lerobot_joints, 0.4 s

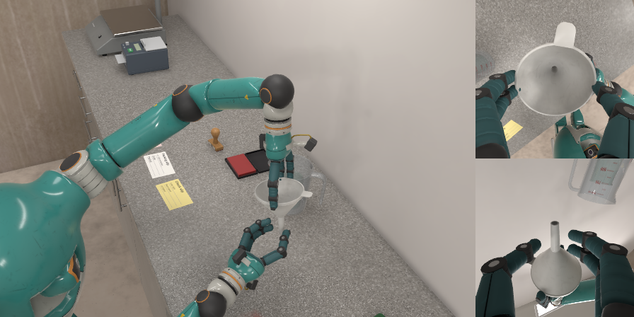R joints 85 13 -48 76 -60 3 13, 574 276 1073, 33 91 23, -90 38 -20, 38, tips 0 -28 145, 12 27 147, -12 27 147. L joints 137 74 -83 67 -68 105 -59, 568 310 1176, 13 -14 -98, 7 -99 15, 104, tips 0 63 146, 12 -58 147, -12 -58 147. Torso joints 410. Camera 779 -524 1914, -28 74 -61, 93 36 1
{"right_j1.pos": 84.6, "right_j2.pos": 13.2, "right_j3.pos": -48.0, "right_j4.pos": 76.4, "right_j5.pos": -60.4, "right_j6.pos": 3.3, "right_j7.pos": 13.1, "right_grip.pos": 30, "right_thumb_x.pos": 0.0, "right_thumb_y.pos": -28.4, "right_thumb_z.pos": 145.3, "right_index_x.pos": 11.5, "right_index_y.pos": 26.8, "right_index_z.pos": 146.8, "right_middle_x.pos": -11.5, "right_middle_y.pos": 26.6, "right_middle_z.pos": 147.1, "left_j1.pos": 137.1, "left_j2.pos": 74.1, "left_j3.pos": -82.9, "left_j4.pos": 66.5, "left_j5.pos": -67.6, "left_j6.pos": 104.7, "left_j7.pos": -58.7, "left_grip.pos": 82, "left_thumb_x.pos": 0.0, "left_thumb_y.pos": 63.0, "left_thumb_z.pos": 145.9, "left_index_x.pos": 11.5, "left_index_y.pos": -58.4, "left_index_z.pos": 146.6, "left_middle_x.pos": -11.5, "left_middle_y.pos": -57.8, "left_middle_z.pos": 146.7, "t1.pos": 409.8}

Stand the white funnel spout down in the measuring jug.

{"right_j1.pos": 82.8, "right_j2.pos": 32.4, "right_j3.pos": -54.9, "right_j4.pos": 96.8, "right_j5.pos": -54.4, "right_j6.pos": -4.0, "right_j7.pos": 18.1, "right_grip.pos": 36, "right_thumb_x.pos": 0.0, "right_thumb_y.pos": -31.9, "right_thumb_z.pos": 145.3, "right_index_x.pos": 11.5, "right_index_y.pos": 30.5, "right_index_z.pos": 146.7, "right_middle_x.pos": -11.5, "right_middle_y.pos": 30.1, "right_middle_z.pos": 147.0, "left_j1.pos": 138.9, "left_j2.pos": 76.3, "left_j3.pos": -84.3, "left_j4.pos": 58.5, "left_j5.pos": -71.6, "left_j6.pos": 111.1, "left_j7.pos": -57.5, "left_grip.pos": 71, "left_thumb_x.pos": 0.0, "left_thumb_y.pos": 48.5, "left_thumb_z.pos": 147.7, "left_index_x.pos": 11.5, "left_index_y.pos": -47.2, "left_index_z.pos": 147.7, "left_middle_x.pos": -11.5, "left_middle_y.pos": -46.0, "left_middle_z.pos": 147.8, "t1.pos": 409.9}
